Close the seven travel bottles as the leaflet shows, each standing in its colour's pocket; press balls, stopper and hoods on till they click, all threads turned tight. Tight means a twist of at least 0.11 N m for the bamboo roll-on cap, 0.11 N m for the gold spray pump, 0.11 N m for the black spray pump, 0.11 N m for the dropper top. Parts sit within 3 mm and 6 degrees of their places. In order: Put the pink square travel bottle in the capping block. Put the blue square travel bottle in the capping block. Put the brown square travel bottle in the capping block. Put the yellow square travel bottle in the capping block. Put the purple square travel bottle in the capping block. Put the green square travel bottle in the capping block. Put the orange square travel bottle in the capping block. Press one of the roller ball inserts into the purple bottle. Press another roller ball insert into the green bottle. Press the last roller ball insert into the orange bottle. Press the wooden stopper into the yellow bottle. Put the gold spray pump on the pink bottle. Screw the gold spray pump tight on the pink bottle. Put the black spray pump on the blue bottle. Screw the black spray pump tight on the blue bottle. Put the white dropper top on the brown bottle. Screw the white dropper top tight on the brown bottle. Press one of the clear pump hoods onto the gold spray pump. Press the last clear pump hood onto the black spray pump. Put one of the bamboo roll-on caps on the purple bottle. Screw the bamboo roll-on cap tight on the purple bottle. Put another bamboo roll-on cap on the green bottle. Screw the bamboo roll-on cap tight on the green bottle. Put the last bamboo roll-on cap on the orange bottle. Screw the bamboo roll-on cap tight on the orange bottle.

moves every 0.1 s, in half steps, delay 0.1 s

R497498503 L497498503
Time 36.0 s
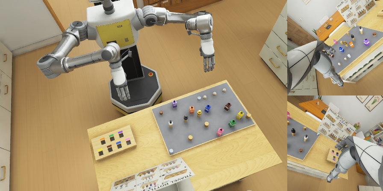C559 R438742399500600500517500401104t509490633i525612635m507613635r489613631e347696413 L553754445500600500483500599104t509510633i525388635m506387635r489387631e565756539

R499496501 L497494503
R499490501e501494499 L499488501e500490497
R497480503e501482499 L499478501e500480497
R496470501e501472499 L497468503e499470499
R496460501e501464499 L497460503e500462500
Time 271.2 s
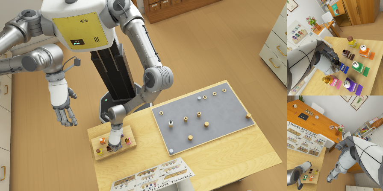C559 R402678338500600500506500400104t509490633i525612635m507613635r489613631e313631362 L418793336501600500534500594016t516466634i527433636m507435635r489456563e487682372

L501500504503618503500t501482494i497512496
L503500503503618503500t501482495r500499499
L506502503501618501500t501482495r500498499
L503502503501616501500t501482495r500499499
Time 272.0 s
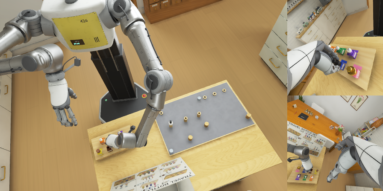C559 R402678338500600500505500400104t509490633i525612635m507613635r489613631e313630362 L418794337500600500592500460017t516467634i526433637m507435635r489453560e487691375

L500500503501480499500t500501500
L503500503501428499500i500499500m500499500
L504500504500398500500t500501500i500499500m500498500
L501498504499386501500t499505500i500495500m500494500r500501501
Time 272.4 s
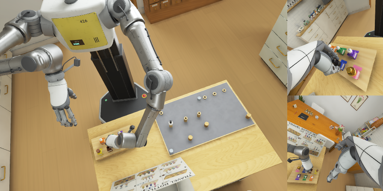C559 R402678338500600500506500400104t509490633i525612635m507613635r489613631e313630362 L418794337501600501598499479021t515469635i526431636m507433635r489453561e487691375

L498496504499382501500t499504499i500495499m500493500r500502505
L496496501499382501500t500501499r500501506
L494496500499382501500t500499500i500499499m500499500r500501506
L496496501499382501500r500501505
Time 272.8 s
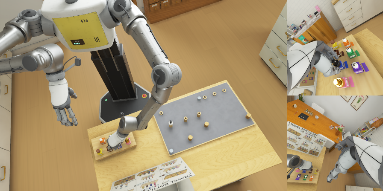C559 R402678338500600500505500400104t509490633i525612635m507613635r489613631e313630362 L418794337500600501581499559030t515472634i526427635m507426635r489455566e496684377

L500496500497382500500r500501504e459510483
L503498503497382497500i499501500
L503500506499382496500
L500500506499382496500e435556492
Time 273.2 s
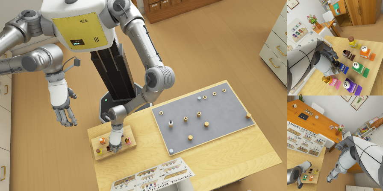C559 R402678338500600500506500400104t509490633i525612635m507613635r489613631e313631362 L418793336498600501511500599029t515472634i526427635m507427635r489456571e489683373

L498500504500382497500t500499500i500499500e428556494
L498498504500392497500t501496500i500503500m500503500
L498498504500408494500t501495500i500504500m500504500e439548502
L500500506500436494500t501495500m500504500
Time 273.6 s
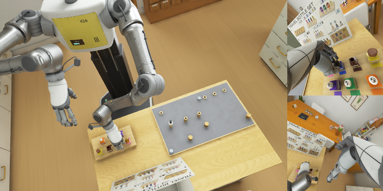C559 R402678338500600500506500400104t509490633i525612635m507613635r489613631e313630362 L418793337498600500437499578025t515470634i525429635m507429635r489456571e478694373

L498500504500470497500t501495500i500504500m500504500
L500498503t500500499i500499500m500504500
Lm500502500
Lt501492498i500503499m500502499r500500499
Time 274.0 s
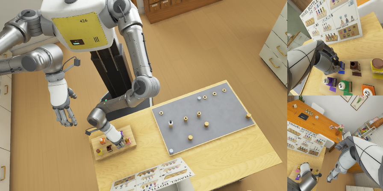C559 R402678338500600500506500400104t509490633i525612635m507613635r489613631e313630362 L418794337499600500423499564020t515468634i525431635m507433635r489456571e472699373

L499498501499514499500t502485497i499507499m500504498r500500497
L499498501500542500500t501490498i500504499m500502498e520478495
L501498501500572500500t501491498i499505499m500504498r500500497
L503500500499598501500t501490497i499506498m500505498r500500497e554450496
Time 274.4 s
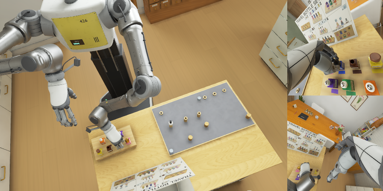C559 R402678338500600500506500400104t509490633i525612635m507613635r489613631e313630362 L418793337500600500437500577018t516465634i526431635m507432635r489456568e474697373

L501500501499612501500t501488497i499507498m499506498r500500497
L501500501501618501500t501486496i499508498m499506498r500499497e562446505
L501500501501618501500t501484495m500507497r500499497e558452509
L501500501501618501500t501483495i499508498r500499497
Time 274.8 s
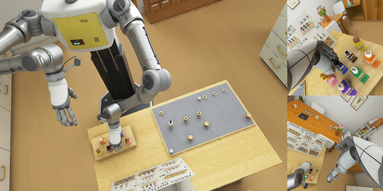C559 R402678338500600500506500400104t509490633i525612635m507613635r489613631e313631362 L418794336501600500510500600017t516465634i525432635m506433635r489455564e485687372

L501500504501618501500t501483495r500499497
L501500504501618501500t501483495
L503500503501618501500t501483495r500499498
L504500504501618501500t501483495r500499499
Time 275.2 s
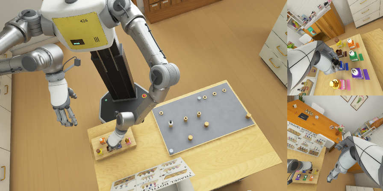C559 R402678338500600500506500400104t509490633i525612635m507613635r489613631e313630362 L418794337501600499580499559016t516465634i526432635m507433635r489454561e494682375

L503500503503618503500t501483495
L500500503504618502500t501484495
L499500501503610500500t501491498i499505499m500504499
L497500503503594500500t500499500i500501500m500501500
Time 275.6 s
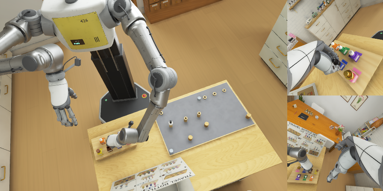C559 R402678338500600500505500400104t509490633i525612635m507613635r489613631e313630362 L418794337500600500598500480017t516465634i526432635m507433635r489453560e492690377

L497500503503556500500t500501500i500499500m500499500
L500498503501494499500
L501500504500438500500i500499500m500499500
L501498504500402500500t500500499i500498500m500498500
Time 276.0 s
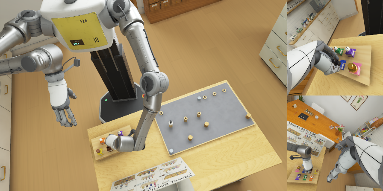C559 R401678338500600500506500400104t509490633i525612635m507613635r489613631e313630362 L418794336500600500592500460020t516468635i526430636m507432635r489453560e483692374

L501498504500388500500t500503500i500496500m500496500
L500496503499384501500m500496500
L496496501499382501500i500499500m500499500
L496496501499380501500t500502500m500499500r500502505
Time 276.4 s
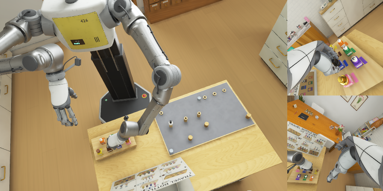C559 R402678338500600500505500400104t509490633i525612635m507613635r489613631e313630362 L418794337500600501593499536026t515470634i526427636m507428635r489453560e496687378

L496496501499382501500
L500498503497382500500r500501506e451494474
L501498504499382499500r500501506
L501498504499382496500r500501504e438534484
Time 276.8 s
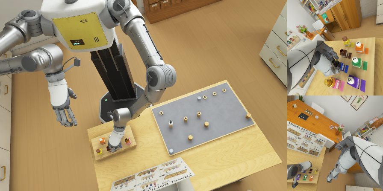C559 R402678338500600500505500400104t509490633i525612635m507613635r489613631e313630362 L418794336498600501535500594028t515472634i526427636m507427635r489455566e490681373

L501500507499382496500r500501502e431544488
L500498506499382496500r500500501e425550491
L497500506500388497500t501497500i500504500m500502501r500500502
L498498504500404497500t501495500i500506500m500504500e439548500
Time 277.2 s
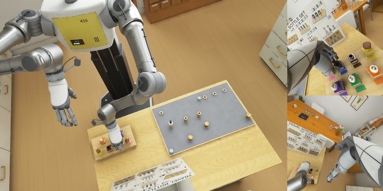C559 R402678338500600500506500400104t509490633i525612635m507613635r489613631e313630362 L418794336498600500455499589028t515471634i526428636m507427635r489456570e479689371

L500500506500430497500t501495500i500506500m500505500
L498498504499464496500t501495500i500506500m500505500
L500498503500488497500t500501500i499501500m500505500
L500498503t500498500i499502500m500501500
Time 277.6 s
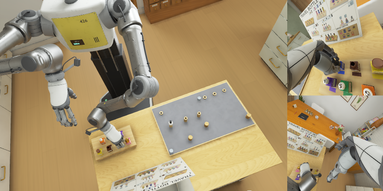C559 R402678338500600500506500400104t509490633i525612635m507613635r489613631e313630362 L418794337499600500423500564019t515468635i526433636m507432636r489456571e471696372

Lt501491498i499505499m499502499r500500499
L500500503500510500500t502482495i499509497m499506497r500500497
L499500501500530500500t503474491i498514495m499511495
L500500500500554500500t503471489i497516494m500513494r500500497e524476496
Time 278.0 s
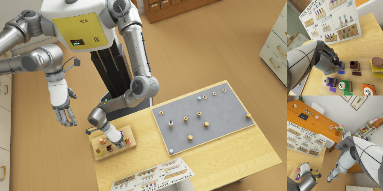C559 R402678338500600500506500400104t509490633i525612635m507613635r489613631e313630362 L418794337500600500426500567017t516467634i526434636m506434635r489456569e471696372

L501500501500574500500t503470488i497517494r500500497
L503500503500582500500t503468487i496518493m500513494r500500497e542462498
L503500503500580500500t503469487m499513494r500499497
L501500501500576500500t503469487r500499497e538468503
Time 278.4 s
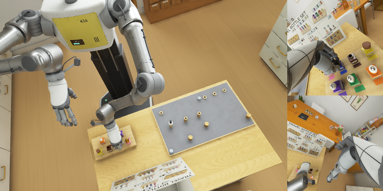C559 R402678338500600500506500400104t509490633i525612635m507613635r489613631e313631362 L418794337501600500469500595015t516466634i526434636m507434635r489456565e478689371

L501500501500574503500t503469487i497518493r500499497e537468504
L500500503501572501500t503469487r500499497e544480511
L501500501501572501500t503469487
L501500501500572503500t503469487r500499498
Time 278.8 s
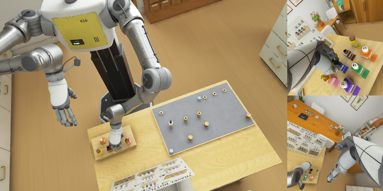C559 R402678338500600500506500400104t509490633i525612635m507613635r489613631e313630362 L418794337501600500520500598015t516465634i526434636m506434635r489455561e485683372

L501500501500572503500t503469487r500499499
L501500501501572501500t502469487
L501500501501574501500t502469487
L499500501501574501500t502469487
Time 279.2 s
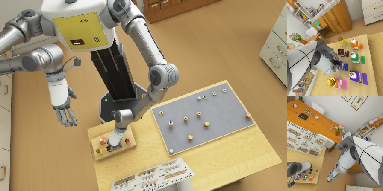C559 R402678338500600500506500400104t509490633i525612635m507613635r489613631e313630362 L418794337500600500566500575015t516465634i526434636m506434635r489454560e493682375

L500500503501574501500t502469487
L501502501501572501500t502469487
L501502501501572501500t502469487
L500500503500574500500t502469487e480540502
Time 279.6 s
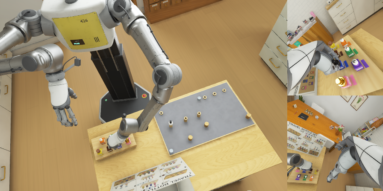C559 R402678338500600500506500400104t509490633i525612635m507613635r489613631e313630362 L418794337500600500594500533015t516465634i525434636m506435635r489454560e497686378

L497500503500574500500t502470487
L498502504501566499500t501470487i497521492m500510495
L498502504503548500500t501470487i497522491m500508496
L500500506501530499500t501471488i497523491m500507497
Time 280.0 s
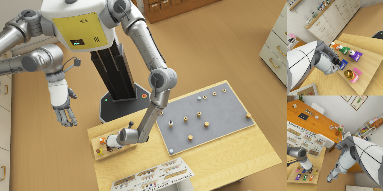C559 R402678338500600500505500400104t509490633i525612635m507613635r489613631e313630362 L418794336500600500599500486012t516464633i526431636m506440632r489454560e492691377

Lt500472488i496525490m500501500
Lt500472488
Lt500472488
Lt500472488
Lt500472488m500500501
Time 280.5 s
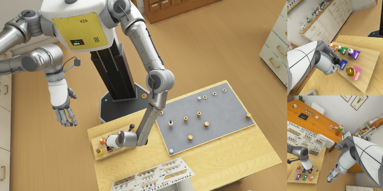C559 R402678338500600500506500400104t509490633i525612635m507613635r489613631e313630362 L418794336500600500597500477011t516463633i527431636m506442632r489454560e489692376

Lt500472488m500499501
L500500506t500484495i497514496
L500496503t500498500i500501500m500500499
L500494503t500501500i500499500
Lm500499500
L500492503t500500499i500500499m500499500
L500486503t500500499i500500499m500498500
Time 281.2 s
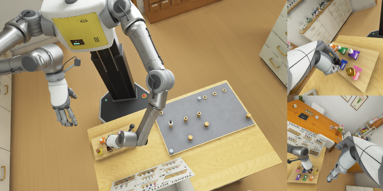C559 R402678338500600500506500400104t509490633i525612635m507613635r489613631e313630362 L418794336500600500597500477015t516466634i527429637m506441632r489454560e489692376

L499476501t499503500i500496500m500495500
L499462501t499508501i499493500m501487502r500502505
L506452503500496500500t499509501i499495500m501487503r500503507
L515446508500490500500t499506500i499499499m501491502r500502507
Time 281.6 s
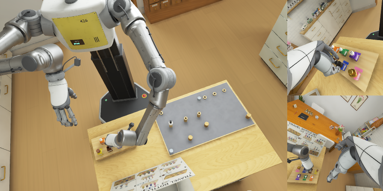C559 R402678338500600500506500400104t509490633i525612635m507613635r489613631e313630362 L418788336500600500597500477028t515471634i527423636m506431633r489455563e490688375

L531452515501480501500m500496501r500501505
L546466520501470501500r500500504
L557482526500464500500
L560492526500462500500
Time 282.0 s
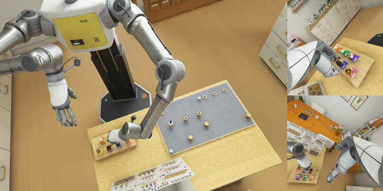C559 R402678338500600500506500400104t509490633i525612635m507613635r489613631e313630362 L426780339500600500600500494035t514475634i526424635m507425635r489457570e500679378

L559496527500462500500
L559498527501460501500m500499500
L557500526500460500500
L560500526500462500500
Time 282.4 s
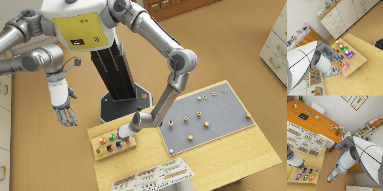C559 R402678338500600500506500400104t509490633i525612635m507613635r489613631e313630362 L438779344500600500598500522035t514475634i526424635m507424635r489457571e513675387

L559502527500462500500
L557502526500462500500
L557500526500462500500
L559500524500462500500
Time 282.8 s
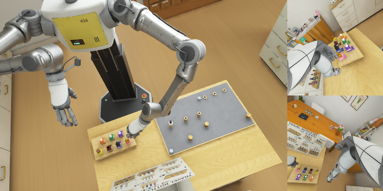C559 R402678338500600500506500400104t509490633i525612635m507613635r489613631e313630362 L451780349500600500588500548035t514475634i526424635m507424635r489457571e523672396

L557502526500462500500
L557502526499462499500
L557502526499460499500
L557500526500460500500
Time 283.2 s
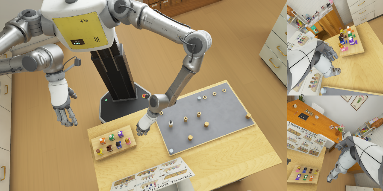C559 R402678338500600500506500400104t509490633i525612635m507613635r489613631e313630362 L463781354500600500571500570035t514475634i526424635m507424635r489457571e531670406

L557502526500462500500
L559502524500462500500e522492537
L557502526499462499500e517494533
L556502527499462499500e519496537
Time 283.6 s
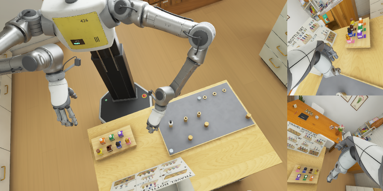C559 R402678338500600500506500400104t509490633i525612635m507613635r489613631e313630362 L476781359499600500549500587035t514475634i526424635m507424635r489457571e537669415

L557502526501462499500
L557504526500462500500
L557508526500462500500
L559514527499462499500
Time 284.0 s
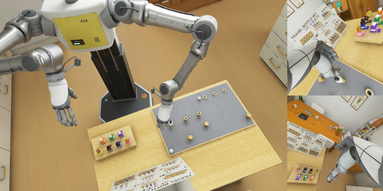C559 R402678338500600500506500400104t509490633i525612635m507613635r489613631e313631362 L488782364499600500523500597035t514475634i526424635m507424635r489457571e541668424

L552524523499464499500
L539542518501472499500e498530504
L521552511501484499500e493538493
L510554505499492499500e490540487
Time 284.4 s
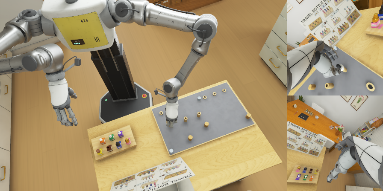C559 R402678338500600500506500400104t509490633i525612635m507613635r489613631e313631362 L498789368499600501501499600035t514475634i526424635m507424635r489457571e543671429

L501544504499498499500e490538490
L499528501
L497514503
hold
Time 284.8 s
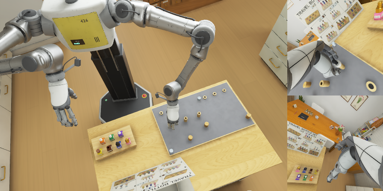C559 R402678338500600500506500400104t509490633i525612635m507613635r489613631e313631362 L499797368500600500499500600035t514475634i526424635m507424635r489457571e541679428

hold
L499498501
hold
hold
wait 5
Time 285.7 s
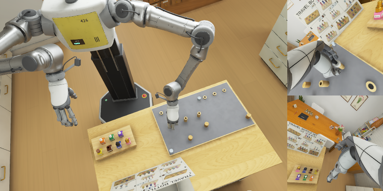C559 R402678338500600500506500400104t509490633i525612635m507613635r489613631e313631362 L498798368500600500499500600035t514475634i526424635m507424635r489457571e541679428

L496498501t500498500i500503500m500502500
L496500501t501496500i500505500m500504500
L496500501
Li500505500m500504500
Lt500498500i500505500m500504500
